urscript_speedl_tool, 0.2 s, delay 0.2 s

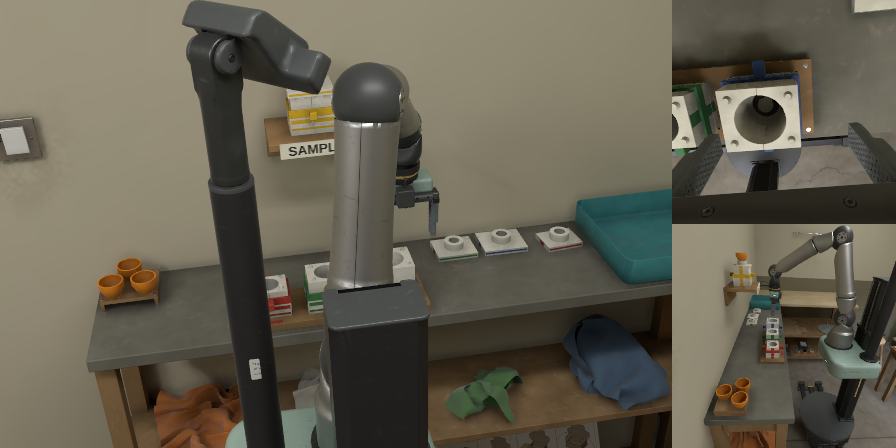R 85 782 1358, 0 100 3, 99 0 15, 110. Base. Camera 936, -3 49 87, 100 6 0

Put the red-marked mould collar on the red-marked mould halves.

speedl(in_tool([0.066, 0.249, 0.033, 0.03, 0.22, -0.04]), a=5)
rq_move(1)
set_base([0.000, 0.000, 0.00])
